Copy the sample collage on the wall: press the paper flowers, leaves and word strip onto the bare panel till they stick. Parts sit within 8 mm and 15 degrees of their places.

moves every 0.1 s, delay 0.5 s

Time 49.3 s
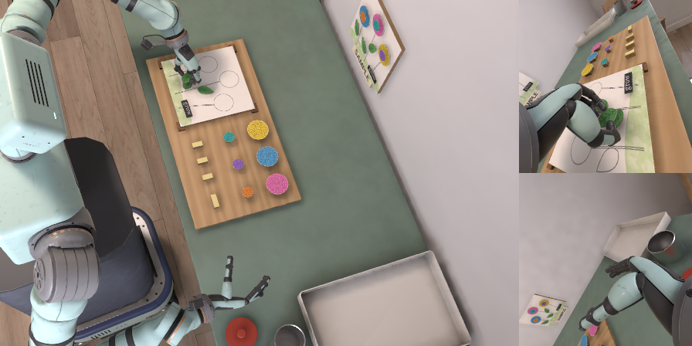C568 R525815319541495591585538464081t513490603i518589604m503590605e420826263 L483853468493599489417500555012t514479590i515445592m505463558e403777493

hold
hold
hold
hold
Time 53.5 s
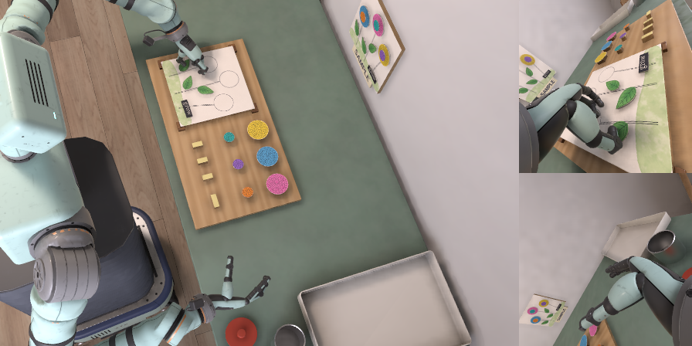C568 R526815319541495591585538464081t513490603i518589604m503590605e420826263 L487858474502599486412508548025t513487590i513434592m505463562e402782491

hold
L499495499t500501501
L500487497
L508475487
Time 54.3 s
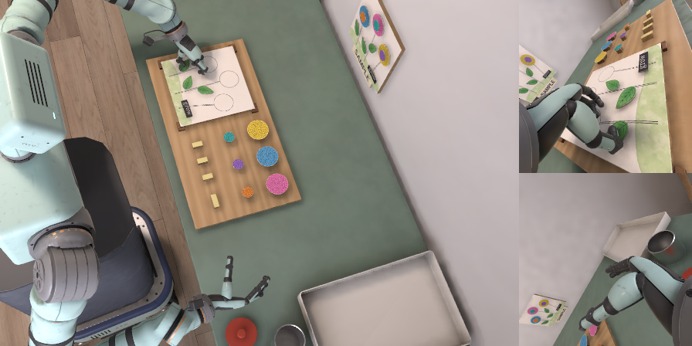C568 R526815319541495591585538464081t513490603i518589604m503590605e420826263 L487856474502599486413509548026t514487591i513434592m505463562e402781492

hold
hold
hold
hold
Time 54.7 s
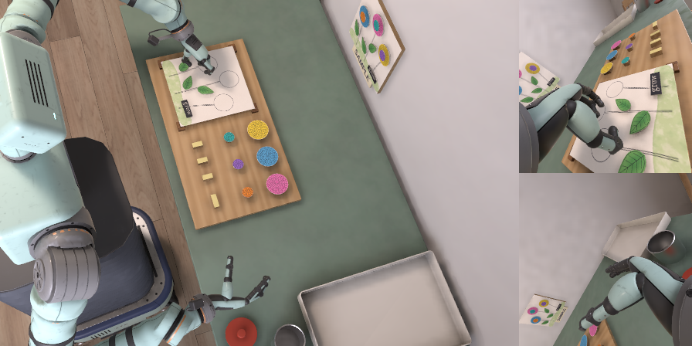C568 R526815319541495591585538464081t513490603i518589604m503590605e420826263 L491847468502599487413509548026t514487591i513434592m505463562e405777492

hold
Li500499501
L499499500t501503506i499495508
Lt502511512i499486512
Lt500518512i499482510
Lt499518506i501487504
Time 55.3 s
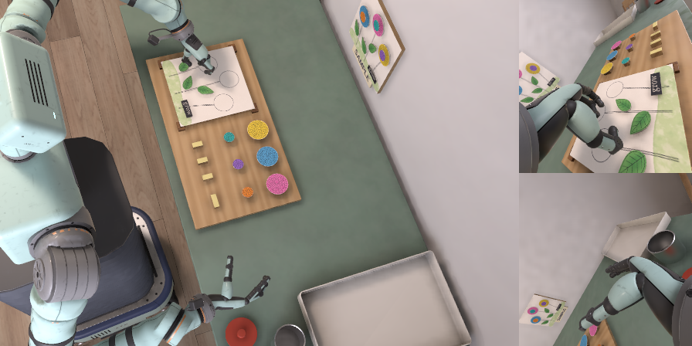C568 R525815319541495591585538464081t513490603i518589604m503590605e420825263 L491847468502599486413509548026t514487591i513434592m505463562e405777492

Li501492500
Lt499506499
hold
hold
hold
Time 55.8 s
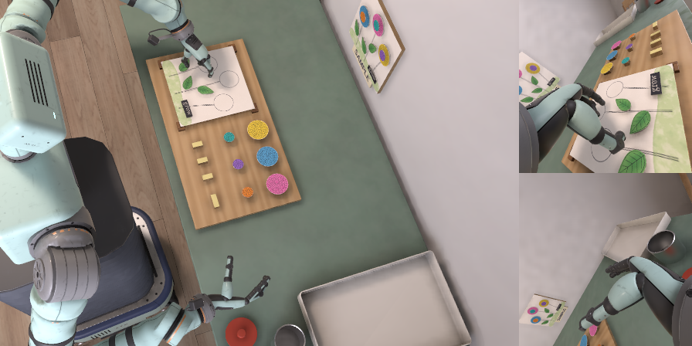C568 R525815319541495591585538464081t513490603i518589604m503590605e420825263 L491848469502599486413509548053t514505604i512415604m505463562e405777492

hold
L503498495499497500500t500496501i500504501
L507497489498494500500t500491502i500509502e507494500
L512496483497491500500t500479503i500521503m500500498
L516496479497488501500t500496501i500505501m500499500
L518497474496486501500t500487501i500513501m500500499
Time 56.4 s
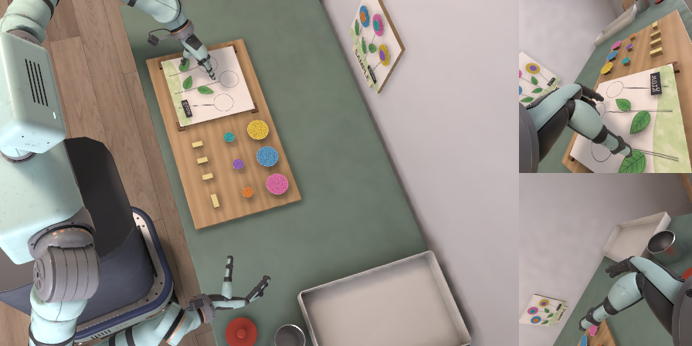C568 R525815319541495591585538464081t513490603i518589604m503590605e420825263 L491848469502599486413509548061t513510603i513411604m505463562e405777492

L520498471495484500500t500506499i500493499m500500501
L521498469494483501500
L521498468494483501500
L521499469495482500500
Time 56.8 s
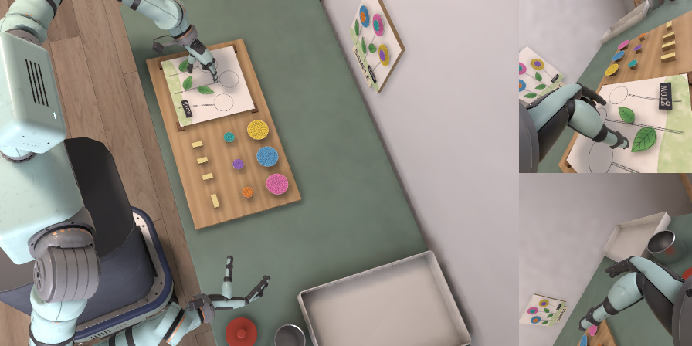C568 R526815319541495591585538464081t513490603i518589604m503590605e420826263 L497847462504598483407510535039t513496606i513426607m505463561e410774492

L522500470495482500500
L522500471495482500500
L522501471494482500500
L521502470494482500500
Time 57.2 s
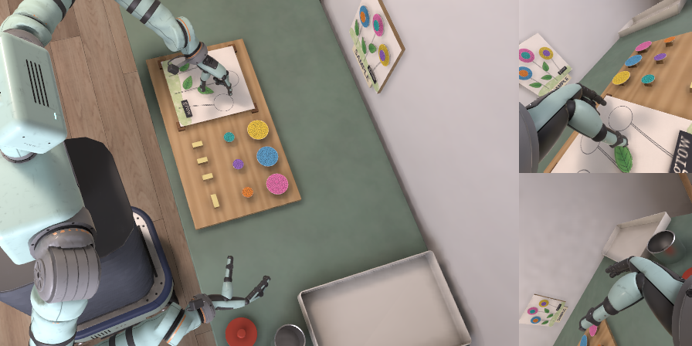C568 R526815319541495591585538464081t513490603i518589604m503590605e420826263 L507847449507597475401510510047t513501605i513420606m505463562e420776489

L521502470495482500500
L521502470495482500500
L521503470495482500500
L521504471495482500500e522521464
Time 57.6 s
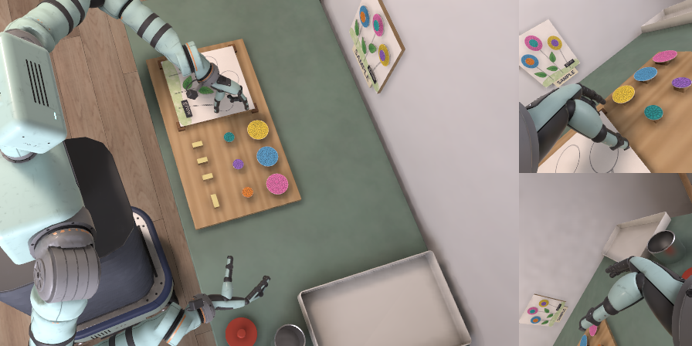C568 R525815319541495591585538464081t513490603i518589604m503590605e420826263 L518847436514594470402509483049t513502605i513419606m505463562e428790483

L520505471495482501500e521517462
L517506474495484501500e518515463
L514507478496486500500e515513467
L511507484497489500500
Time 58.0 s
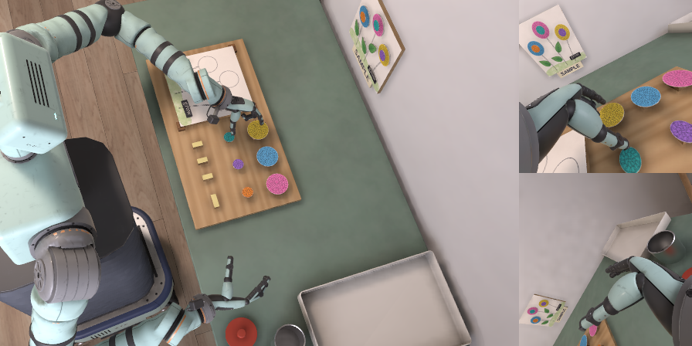C568 R526815319541495591585538464081t513490603i518589604m503590605e420826263 L529849423522592467410506457049t513502605i513419606m505463562e437803470

L507505490498493500500
L502502496499496500500
hold
hold
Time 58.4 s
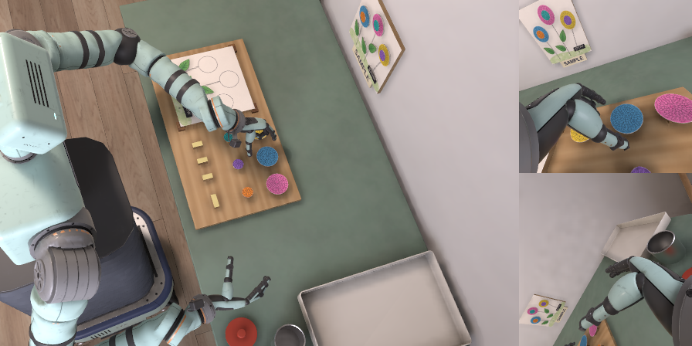C568 R526815319541495591585538464081t513490603i518589604m503590605e420826263 L539852411530589466423502436049t513502605i513419606m505463562e447809455

L499499500
L499499500
hold
L499503501
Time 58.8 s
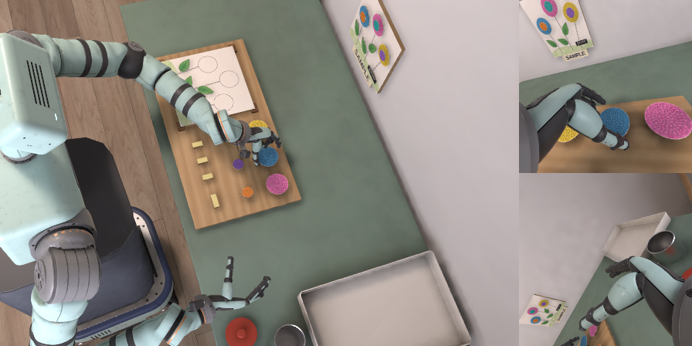C568 R526815319541495591585538464081t513490603i518589604m503590605e420826263 L541853408532589466428500431049t513502605i513419606m505463562e448810450

L498507500
L497507499
L497505498
L495502497
L493499496
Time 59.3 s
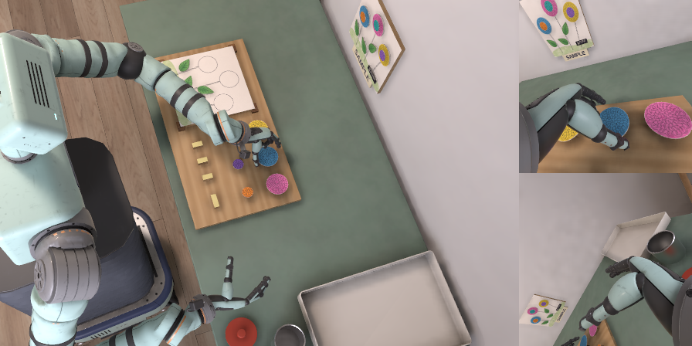C568 R526815319541495591585538464081t513490603i518589604m503590605e420826263 L541854408532589466428500431049t513502605i513419606m505463562e448811450

L495497496
L496496498
hold
hold
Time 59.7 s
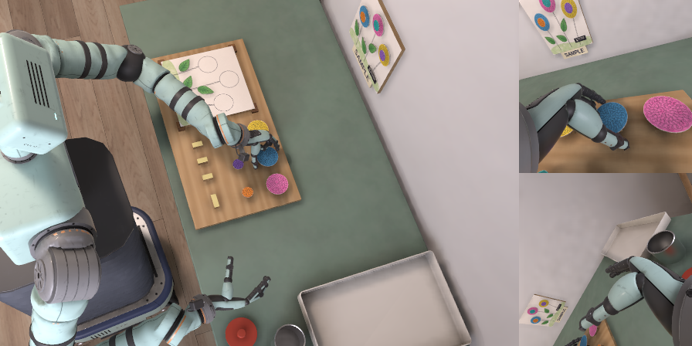C568 R526815319541495591585538464081t513490603i518589604m503590605e420826263 L540857407532589466428500431049t513502605i513419606m505463562e448812449

hold
hold
hold
hold
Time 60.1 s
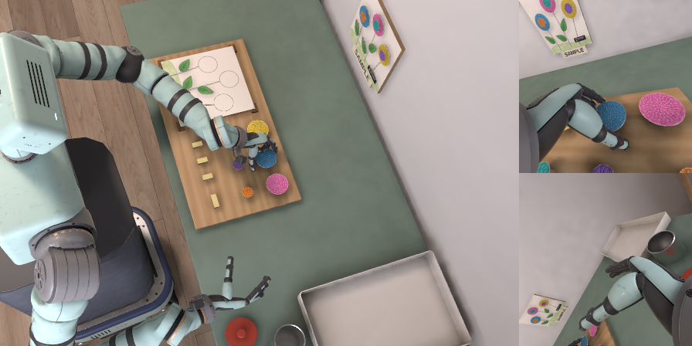C568 R526815319541495591585538464081t513490603i518589604m503590605e420826263 L539856406532589466428500431049t513502605i513419605m505463562e447813449

hold
L500498503t500497500i500504500
L502498504
Li500504500
L500499501t500498500i500504500
L499499501t500498500
hold
Lt500498500
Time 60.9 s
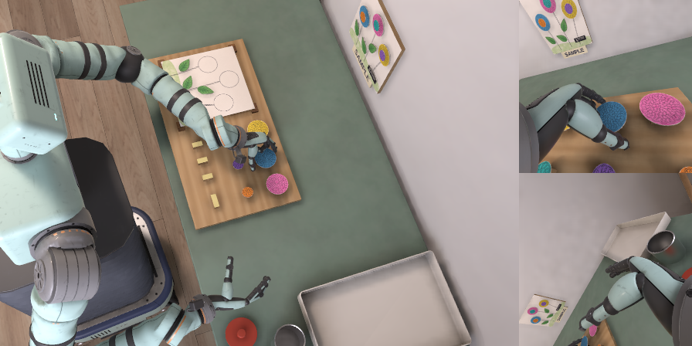C568 R526815319541495591585538464081t513490603i518589604m503590605e420826263 L539856407532589466428500431046t513501605i513421606m505463562e447813449

hold
Lt500498500
hold
Lt500502500
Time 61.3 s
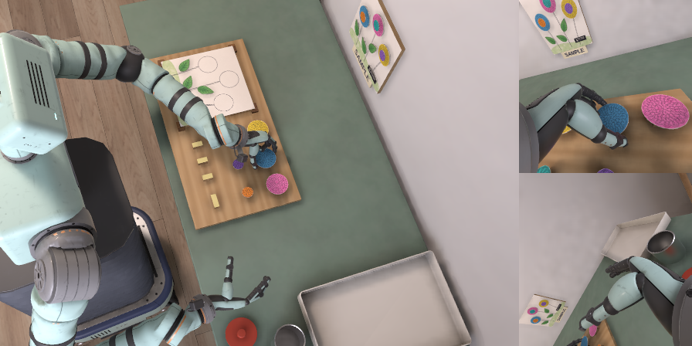C568 R526815319541495591585538464081t513490603i518589604m503590605e420826263 L539856407532589466428500431041t513498605i513426606m505463562e447813449

Lt500501500i500501500m500500499
Lm500500498
hold
L499497501i500501500
Lm500500499
L499496500
L499494500
L499491500
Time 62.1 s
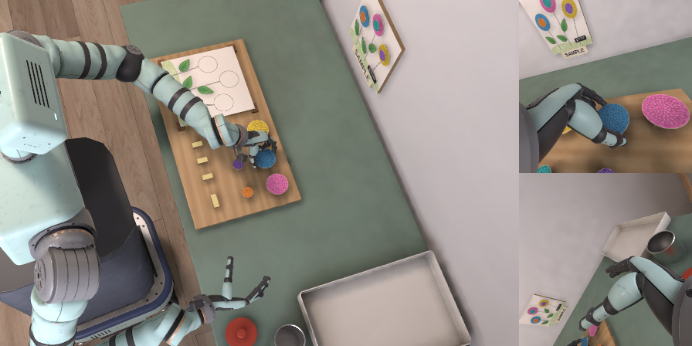C568 R526815319541495591585538464081t513490603i518589604m503590605e420826263 L539856407532589466428500431040t513498605i513426606m505463561e447813449

L499490500
L499493501
L499496501
hold
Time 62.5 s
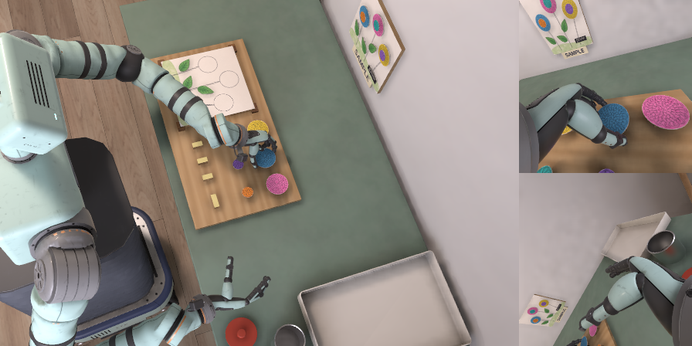C568 R526815319541495591585538464081t513490603i518589604m503590605e420826263 L539856407532589466428500431040t513498605i513427606m505463560e447812449

hold
L496497506501501500500e499496507
L493495512
L489494519
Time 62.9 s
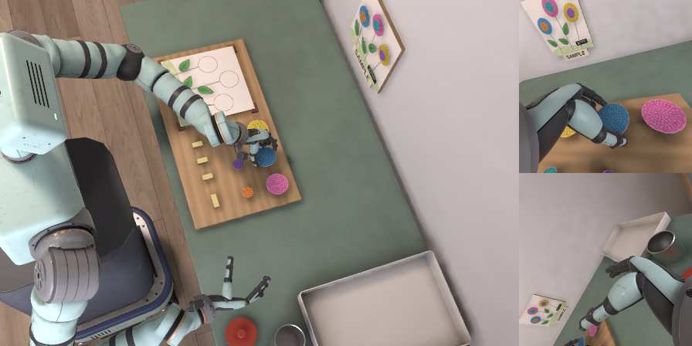C568 R526815319541495591585538464081t513490603i518589604m503590605e420826263 L539853407532589466428500431040t513498605i513427606m505463560e448812450

L486494526
L483494532
L481495536e479494530
L480496538e478491531
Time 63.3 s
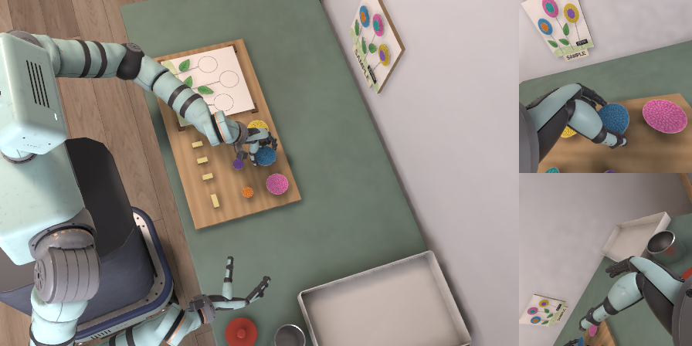C568 R526815319541495591585538464081t513490603i518589604m503590605e420826263 L538852409532589467427501432040t513498605i513427606m505463560e446811452

L480497538
L481497537499500501500
L481498537
L481498538
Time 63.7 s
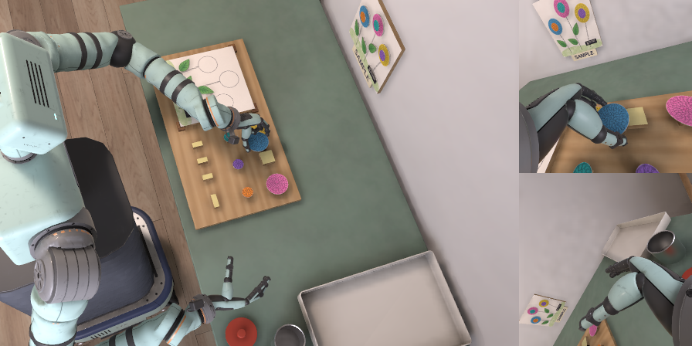C568 R526815319541495591585538464081t513490603i518589604m503590605e420826263 L532850421532589467427501432040t513498605i513427606m505463560e437810464

L480499537e475485522
L480500537e475484521
L481500537e475485518
L481500538e475484516
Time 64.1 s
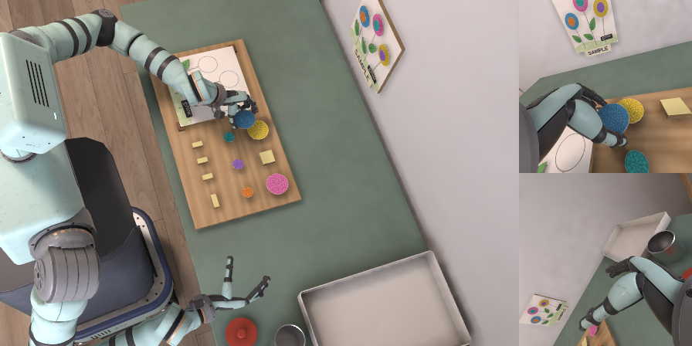C568 R526815319541495591585538464081t513490603i518589604m503590605e420826263 L521849439531589466427500432040t513498605i513427606m505463560e425806475

L481500537e476483514
L480502537e477484512
L481503536e479485510
L483504532e482487507
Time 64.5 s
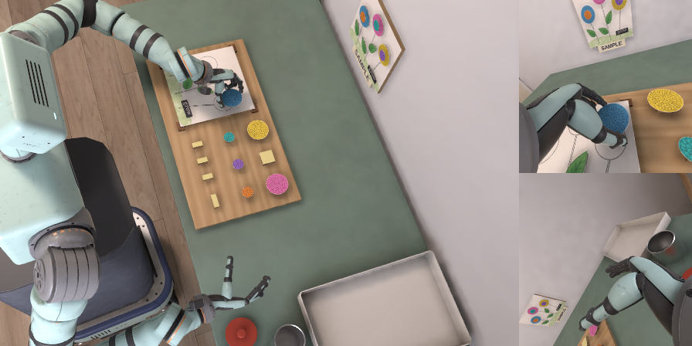C568 R525815319541495591585538464081t513490603i518589604m503590605e420826263 L512850455531589466427500432040t513498605i513427606m505463560e413800484

L485505528e486489505
L489505521e491493503
L493503513e494496502
L496501507e497498501
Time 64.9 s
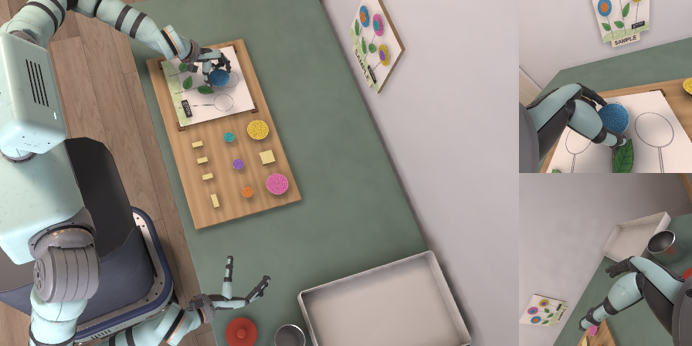C568 R525815319541495591585538464081t513490603i518589604m503590605e420826263 L504851470531589466427500432040t513498605i513427606m505463560e402792489

Le499500500
L499498499
hold
hold
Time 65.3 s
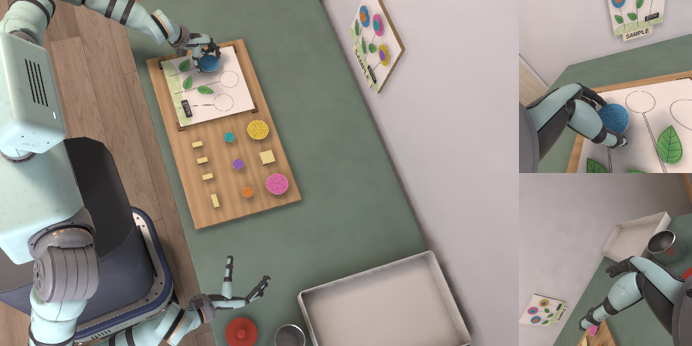C568 R525815319541495591585538464081t513490603i518589604m503590605e420826263 L498853481531589466427500432040t513498605i513427606m505463560e398789490

hold
hold
L500498498
hold
hold
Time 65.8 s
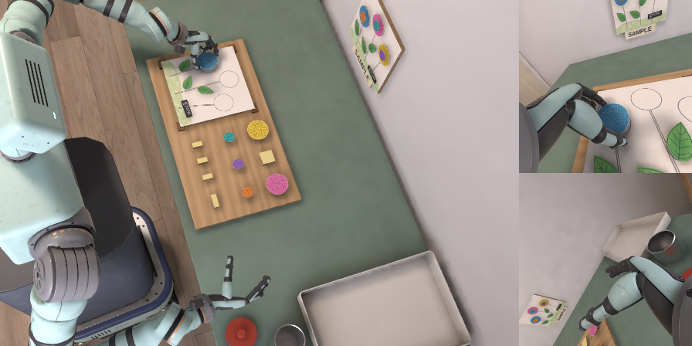C568 R525815319541495591585538464081t513490603i518589604m503590605e420826263 L497854482531589466427500432040t513498605i513427606m505463560e398789490

hold
L499501499
L499504498500499499500
L500503498
L500501499
hold
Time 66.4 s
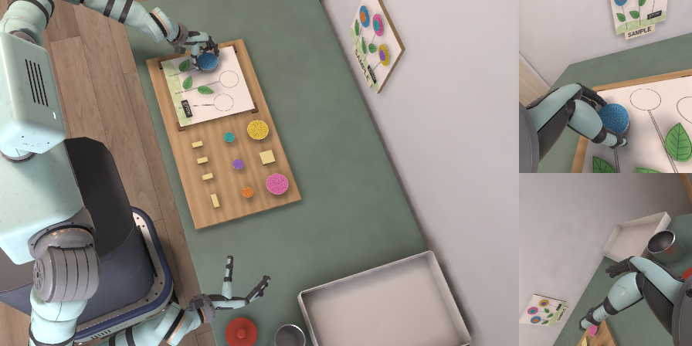C568 R526815319541495591585538464081t513490603i518589604m503590605e420826263 L497854481531589466427500432040t513498605i513427606m505463560e398789490

hold
hold
L499498500
L499497500t500502500i500497500m500500501
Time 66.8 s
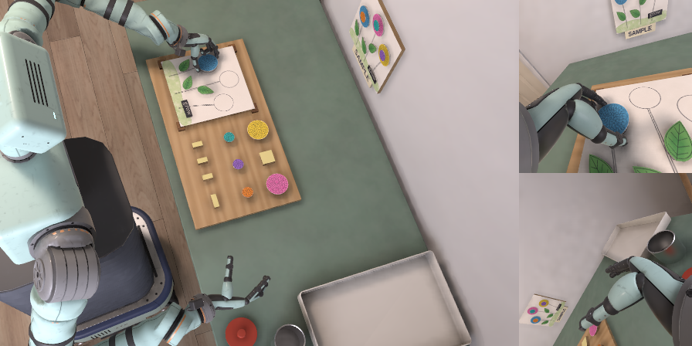C568 R525815319541495591585538464081t513490603i518589604m503590605e420826263 L498856481532589467428500431040t513498605i513427606m505463560e398791489

Lt500503500i500494500m500500502
L499496499501500500500t500503500i500494500m500500503
L499492499502500498500m500500502
L501489501503500496500
L508490508503500497500
L515494513
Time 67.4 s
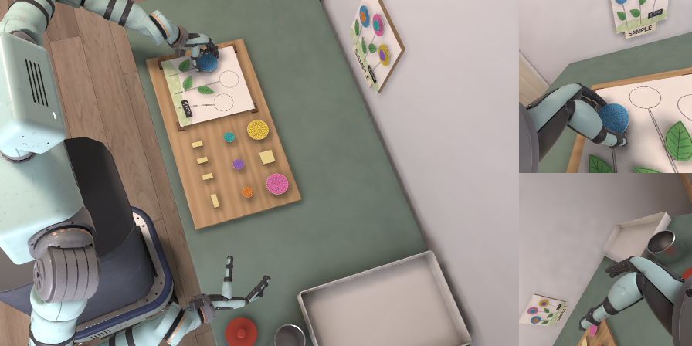C568 R526815319541495591585538464081t513490603i518589604m503590605e420826263 L497855481532589467428500431042t513499605i513425606m505463560e398791489

L516499513
L513502511
L507504506
L501504502
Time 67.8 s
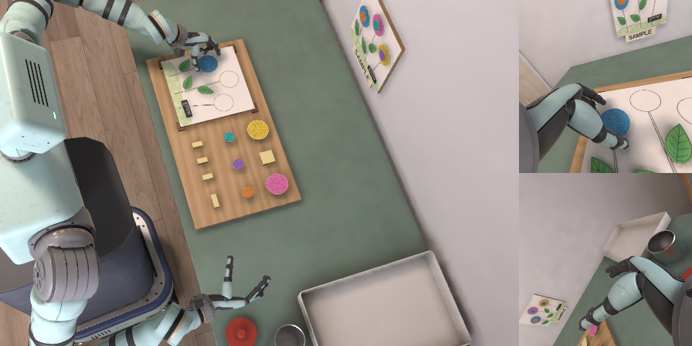C568 R525815319541495591585538464081t513490603i518589604m503590605e420826263 L498853482535589470428505431047t513501605i513421606m505463563e397791489

L499504500
L499503499
Lt498500499
hold
